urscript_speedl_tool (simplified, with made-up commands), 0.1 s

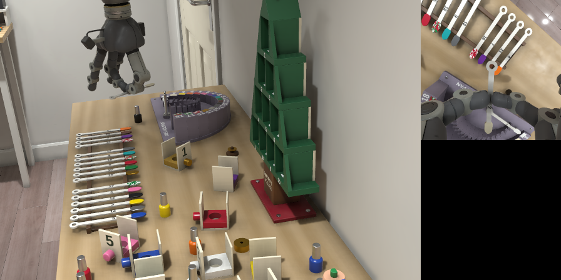R -220 401 1196, 0 100 0, -70 0 71, 1, tips 0 -14 158, 30 108 170, 0 10 160, -30 111 168. Camera 513, -2 41 91, 100 6 0

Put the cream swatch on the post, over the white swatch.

speedl(in_tool([-0.253, 0.013, 0.000, -0.02, 0.03, -1.21]), a=5)
rq_move(255)
set_thumb([0.000, 0.000, 0.000])
set_index([0.000, 0.000, 0.000])
set_middle([0.000, 0.000, 0.000])
set_ring([0.000, 0.000, 0.000])
